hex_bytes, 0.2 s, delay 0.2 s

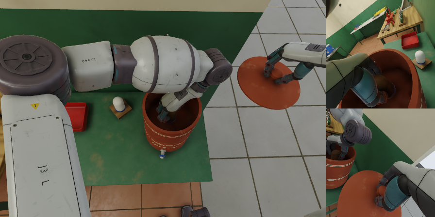R 403 497 359, -4 100 4, -66 -6 75, 19, tips 21 37 153, 30 77 154, 6 75 154. L 61 652 290, 0 100 0, 83 0 56, 43, tips 21 -26 153, 31 -91 154, 6 -88 154. Camera 925, 4 91 42, 100 -4 0

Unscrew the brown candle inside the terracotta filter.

801800800800800800F7D8008008008008008008008008008007F67FD7FA7E3402C41800800800800800800800800800
